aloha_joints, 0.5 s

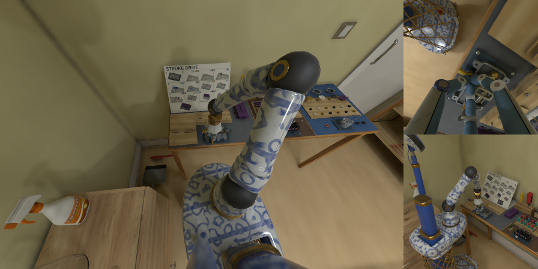R joints 46 34 47 130 -46 34 45, 403 -33 41, 0 0 -100, 99 -15 0, 1, tips 0 -9 147, 7 4 147, -8 4 147. Torso joints 528. Base. Head -14 57. Camera 8 134 728, 52 -13 -84, -25 -97 0
[0.808, 0.586, 0.823, 2.273, -0.810, 0.601, 0.786, 0.01, 0.000, -0.009, 0.147, 0.007, 0.004, 0.147, -0.008, 0.004, 0.147, 0.528, 0.000, 0.000, 0.000, -0.251, 1.001]

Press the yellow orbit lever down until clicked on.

[0.789, 0.600, 0.801, 2.271, -0.829, 0.588, 0.802, 0.00, 0.000, -0.004, 0.145, 0.002, 0.001, 0.145, -0.002, 0.002, 0.145, 0.528, 0.000, 0.000, 0.000, -0.253, 1.000]
